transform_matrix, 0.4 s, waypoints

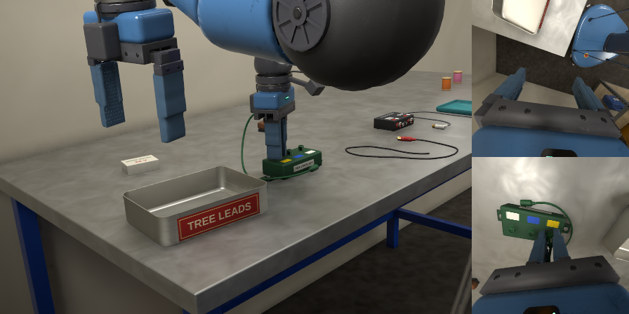R 542 -326 48, 0 0 -100, -19 98 0, 15. L 445 104 213, 5 -6 -100, -100 7 -5, 94. Base. Camera 9 498 340, 58 -76 -29, -80 -59 -6
right matrix: -0.982 -0.188 0.003 0.542 -0.188 0.982 0.000 -0.326 -0.003 0.000 -1.000 0.048; gripper: 0.015
left matrix: -0.072 -0.996 0.051 0.445 -0.996 0.069 -0.060 0.104 0.056 -0.055 -0.997 0.213; gripper: 0.094
base: 0.000 0.000 0.000

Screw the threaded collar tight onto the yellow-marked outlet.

right matrix: -0.766 0.643 0.001 0.542 0.643 0.766 -0.002 -0.327 -0.002 -0.001 -1.000 0.048; gripper: 0.011
